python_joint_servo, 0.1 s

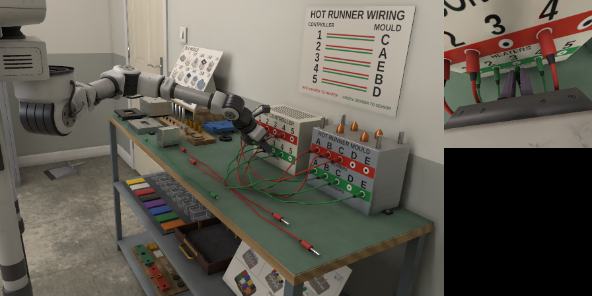R joints -49 96 102 91 121 50 -58, 942 47 67, 68 2 -73, 1 -100 -2, 11. Torso joints 632. Base. Camera 147 -995 505, 48 82 -32, 87 -50 3
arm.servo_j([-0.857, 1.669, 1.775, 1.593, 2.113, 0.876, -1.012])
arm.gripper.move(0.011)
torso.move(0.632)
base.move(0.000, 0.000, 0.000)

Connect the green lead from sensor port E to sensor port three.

arm.servo_j([-0.847, 1.666, 1.775, 1.576, 2.111, 0.871, -1.004])
arm.gripper.move(0.000)
